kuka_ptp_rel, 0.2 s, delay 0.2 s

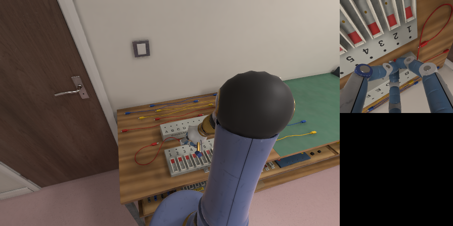R joints 5 9 -24 137 56 39 -116, 416 -52 903, 35 34 -87, 65 58 49, 1, tips 0 -4 142, 10 1 145, -10 1 145. Torso joints 480. Base. Head -15 44. Camera 19 130 1509, 70 -19 -69, -26 -97 0

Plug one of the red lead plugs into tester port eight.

PTP_REL {A1 -8.59, A2 -1.84, A3 1.89, A4 0.75, A5 -15.86, A6 -5.46, A7 33.71}
GRIP(16.5)
